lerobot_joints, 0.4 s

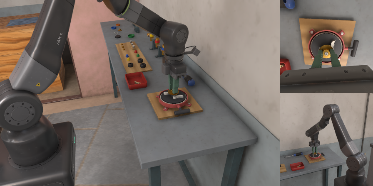R joints -22 44 80 0 55 -166, 581 137 74, 0 0 -100, 13 -99 0, 21. Torso joints 470. Base. Camera 309 -584 542, 15 83 -53, 97 -22 -6
{"j1.pos": -21.6, "j2.pos": 44.3, "j3.pos": 80.2, "j4.pos": 0.1, "j5.pos": 55.3, "j6.pos": -165.9, "grip.pos": 19, "t1.pos": 470.5, "forward.pos": 0.0, "left.pos": 0.0, "turn_left.pos": 0.0}

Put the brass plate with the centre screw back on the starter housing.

{"j1.pos": -21.6, "j2.pos": 44.5, "j3.pos": 80.3, "j4.pos": 0.1, "j5.pos": 55.1, "j6.pos": -165.9, "grip.pos": 18, "t1.pos": 470.5, "forward.pos": -0.1, "left.pos": -0.1, "turn_left.pos": 0.0}
